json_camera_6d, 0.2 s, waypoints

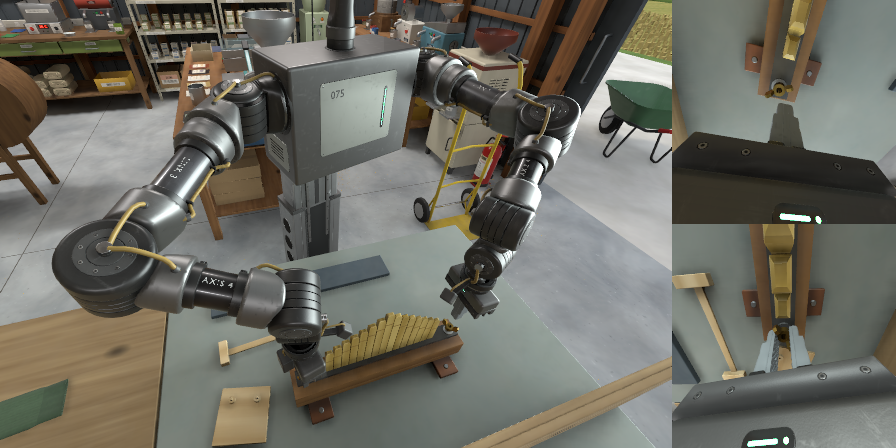R -67 313 641, -3 74 67, 50 59 -63, 16. L 291 213 724, -3 74 68, -31 -65 69, 0. Base. Camera 769, 3 -74 -67
{"right": {"position": [-0.067, 0.313, 0.641], "rotation": [0.866, -0.318, 0.385, 0.499, 0.591, -0.634], "gripper": 0.016}, "left": {"position": [0.291, 0.213, 0.724], "rotation": [-0.950, 0.191, -0.248, -0.312, -0.648, 0.695], "gripper": 0.000}, "base": [0.000, 0.000, 0.000]}

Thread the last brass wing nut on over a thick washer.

{"right": {"position": [-0.067, 0.314, 0.641], "rotation": [0.995, -0.042, 0.087, 0.093, 0.671, -0.736], "gripper": 0.012}, "left": {"position": [0.291, 0.213, 0.724], "rotation": [-0.950, 0.191, -0.248, -0.312, -0.648, 0.695], "gripper": 0.000}, "base": [0.000, 0.000, 0.000]}
